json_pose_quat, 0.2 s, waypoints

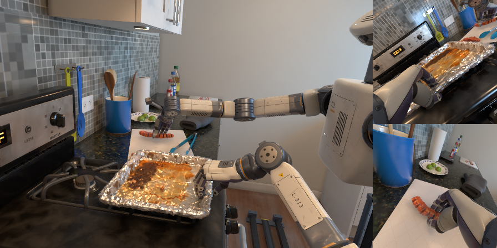R 774 -354 38, 35 -4 -94, 12 -99 8, 23, tips 16 25 125, 21 64 126, 4 62 125, -12 63 122, -27 64 109. L 494 145 64, 30 -17 -94, -94 14 -32, 12, tips 15 -29 124, 21 -57 126, 4 -55 125, -14 -52 122, -28 -52 110. Camera 486 809 457, 12 -95 -29, -99 -14 8
{"right": {"position": [0.774, -0.354, 0.038], "rotation": [0.031, 0.982, 0.068, 0.176], "gripper": 0.023, "thumb": [0.016, 0.025, 0.125], "index": [0.021, 0.064, 0.126], "middle": [0.004, 0.062, 0.125], "ring": [-0.012, 0.063, 0.122], "little": [-0.027, 0.064, 0.109]}, "left": {"position": [0.494, 0.145, 0.064], "rotation": [0.058, -0.634, 0.754, -0.164], "gripper": 0.012, "thumb": [0.015, -0.029, 0.124], "index": [0.021, -0.057, 0.126], "middle": [0.004, -0.055, 0.125], "ring": [-0.014, -0.052, 0.122], "little": [-0.028, -0.052, 0.110]}}

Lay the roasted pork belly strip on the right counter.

{"right": {"position": [0.774, -0.346, 0.051], "gripper": 0.008, "thumb": [0.015, 0.044, 0.119], "index": [0.021, 0.052, 0.122], "middle": [0.004, 0.059, 0.124], "ring": [-0.012, 0.062, 0.121], "little": [-0.026, 0.064, 0.109]}, "left": {"rotation": [0.057, -0.635, 0.754, -0.162], "gripper": 0.000, "thumb": [0.015, -0.045, 0.120], "index": [0.020, -0.046, 0.123], "middle": [0.005, -0.053, 0.124], "ring": [-0.012, -0.046, 0.119], "little": [-0.028, -0.052, 0.109]}}
